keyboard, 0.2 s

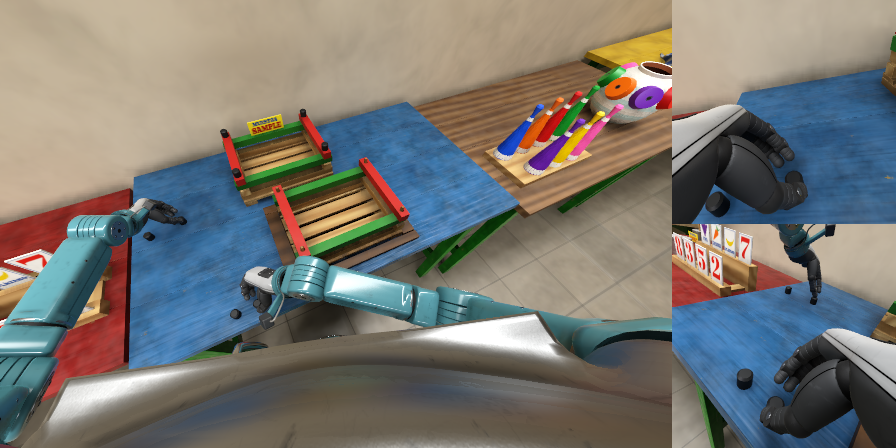R -198 566 129, -33 88 -34, -72 0 70, 30, tips 15 25 124, 21 70 125, 4 71 125. L -490 567 382, 33 88 34, 72 0 -70, 29, tips 15 -26 124, 21 -68 125, 4 -71 125. Base. Camera 609, 0 85 53, 100 0 0

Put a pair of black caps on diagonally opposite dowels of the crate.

R> a1 f15 w2 x4 thumb 0 1 0 index 0 -2 0 middle 0 -2 -1 L> a2 f15 w2 thumb 0 1 0 middle 0 3 0
